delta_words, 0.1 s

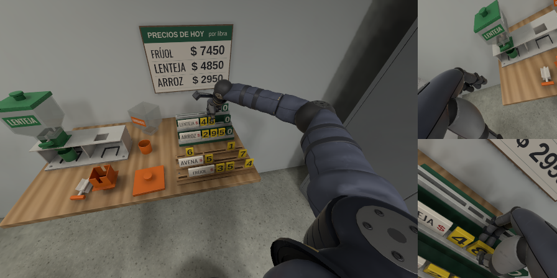R 14 431 665, -2 100 2, -21 -3 98, 14, tips 15 33 124, 24 62 125, 7 62 125, -10 42 57, -22 41 51. L -533 200 119, 0 100 0, 51 0 -86, 96, tips 15 12 123, 21 -106 124, 4 -106 125, -13 -107 122, -28 -104 102. Base. Head -31 41. Camera 1346, 0 65 76, 100 0 0

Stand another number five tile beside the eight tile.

R up 2 open 2t500498500i500500500m500500500r500498504l501499504 L right 0 B500500500
